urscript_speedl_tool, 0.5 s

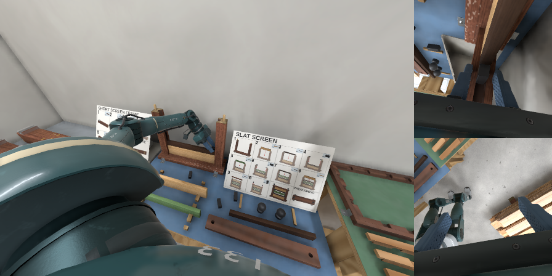R 543 103 -143, 0 100 0, 75 0 -67, 110. L 30 503 561, 58 79 -18, 30 0 95, 34. Base. Head 42 38. Camera 647, 0 61 79, 100 0 0

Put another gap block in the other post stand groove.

speedl(in_tool([0.000, 0.000, 0.000, 0.00, 0.00, 0.00]), a=5) # right
rq_move(0) # right
speedl(in_tool([-0.009, -0.085, -0.101, 0.14, 0.26, 0.22]), a=5) # left
rq_move(176) # left
set_base([0.000, 0.000, 0.000])
set_head([0.00, 0.00])
